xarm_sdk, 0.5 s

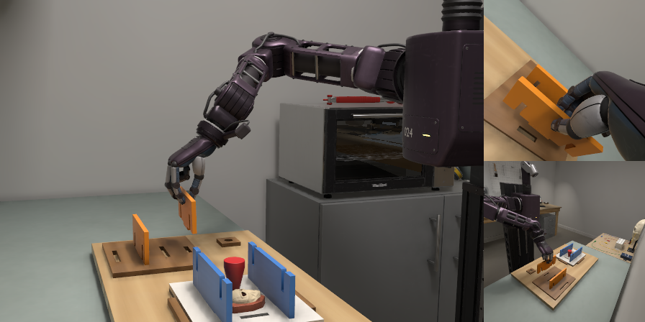R 508 -159 134, 0 0 -100, 99 11 0, 4, tips 13 32 105, 20 49 106, 5 48 105, -8 35 50, -18 34 45. Base. Camera 637 905 356, -21 -97 -14, -98 22 0
arm.set_servo_cartesian([508.4, -159.4, 133.6, 179.8, 0.0, 96.4])
arm.set_gripper_position(43)
arm.move_thumb(12.7, 32.1, 105.0)
arm.move_index(19.9, 49.1, 105.5)
arm.move_middle(4.9, 48.5, 105.5)
arm.move_ring(-8.3, 34.5, 49.7)
arm.move_little(-18.2, 33.7, 45.4)
base.move(0.0, 0.0, 0.0)

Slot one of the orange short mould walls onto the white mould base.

arm.set_servo_cartesian([505.7, -140.7, 146.4, 179.9, -0.1, 101.3])
arm.set_gripper_position(0)
arm.move_thumb(13.6, 40.7, 102.2)
arm.move_index(19.5, 45.3, 104.0)
arm.move_middle(4.7, 44.2, 103.6)
arm.move_ring(-8.3, 34.7, 49.4)
arm.move_little(-17.9, 33.7, 45.4)
base.move(0.1, -0.2, 0.0)
